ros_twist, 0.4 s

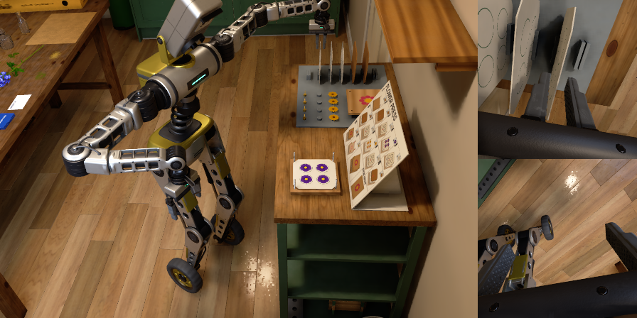R 300 -340 125, 0 0 -100, 0 -100 0, 110. L 220 723 177, 0 1 -100, -87 -49 0, 19. Base. Camera 1127 -1038 1253, -48 57 -67, 81 58 -8

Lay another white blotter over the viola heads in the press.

right_twist: {linear: {x: 0.000, y: 0.000, z: 0.000}, angular: {x: 0.00, y: 0.00, z: 0.00}}
right_gripper: {position: 0.110}
left_twist: {linear: {x: 0.000, y: 0.000, z: -0.021}, angular: {x: 0.00, y: 0.00, z: 0.00}}
left_gripper: {position: 0.019}
cmd_vel: {linear: {x: 0.000, y: 0.000}, angular: {z: 0.000}}
